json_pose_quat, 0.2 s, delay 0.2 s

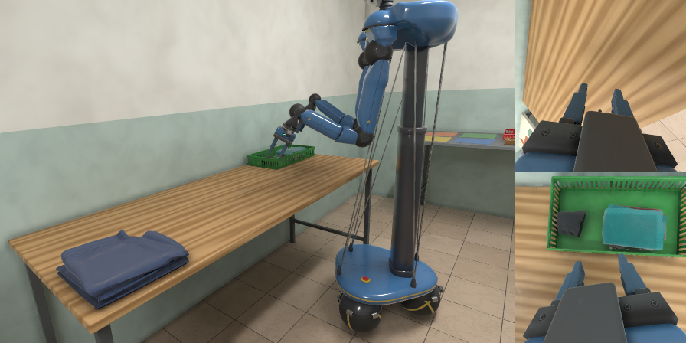R 492 -331 230, 49 -14 -86, -23 -97 2, 60. L 533 268 201, 49 0 -87, -87 0 -49, 44. Base. Camera 242 1716 505, 25 -93 -26, -97 -25 -5
{"right": {"position": [0.492, -0.331, 0.230], "rotation": [0.042, 0.959, -0.107, 0.259], "gripper": 0.060}, "left": {"position": [0.533, 0.268, 0.201], "rotation": [0.181, -0.685, 0.683, -0.181], "gripper": 0.044}, "base": [0.000, 0.000, 0.000]}

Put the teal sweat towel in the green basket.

{"done": true}
